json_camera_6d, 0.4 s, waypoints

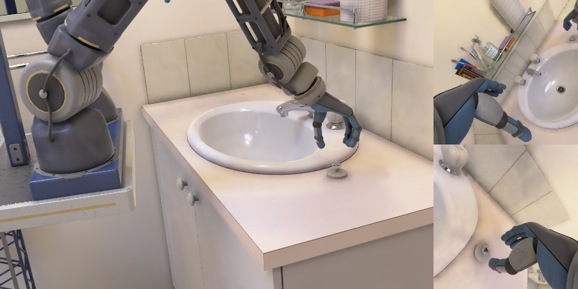R 244 -7 1087, 9 94 34, 98 -14 11, 41, tips 13 13 104, 18 66 105, 3 66 105, -10 67 102. L -80 -388 1379, 9 93 35, -98 14 -11, 81, tips 13 10 103, 18 -89 104, 3 -89 105, -11 -90 102. Camera 1316, -9 -93 -35
{"right": {"position": [0.244, -0.007, 1.087], "rotation": [-0.150, -0.326, 0.933, 0.985, -0.135, 0.111], "gripper": 0.041, "thumb": [0.013, 0.013, 0.104], "index": [0.018, 0.066, 0.105], "middle": [0.003, 0.066, 0.105], "ring": [-0.010, 0.067, 0.102]}, "left": {"position": [-0.080, -0.388, 1.379], "rotation": [0.152, 0.329, -0.932, -0.984, 0.138, -0.112], "gripper": 0.081, "thumb": [0.013, 0.010, 0.103], "index": [0.018, -0.089, 0.104], "middle": [0.003, -0.089, 0.105], "ring": [-0.011, -0.090, 0.102]}}

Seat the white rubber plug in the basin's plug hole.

{"right": {"position": [0.253, 0.016, 1.100], "rotation": [-0.154, -0.334, 0.930, 0.984, -0.137, 0.114], "gripper": 0.041, "thumb": [0.012, 0.012, 0.104], "index": [0.018, 0.066, 0.105], "middle": [0.003, 0.066, 0.105], "ring": [-0.010, 0.067, 0.102]}, "left": {"position": [-0.080, -0.388, 1.379], "rotation": [0.152, 0.329, -0.932, -0.984, 0.139, -0.112], "gripper": 0.081, "thumb": [0.013, 0.010, 0.103], "index": [0.018, -0.089, 0.104], "middle": [0.003, -0.089, 0.105], "ring": [-0.011, -0.090, 0.102]}}
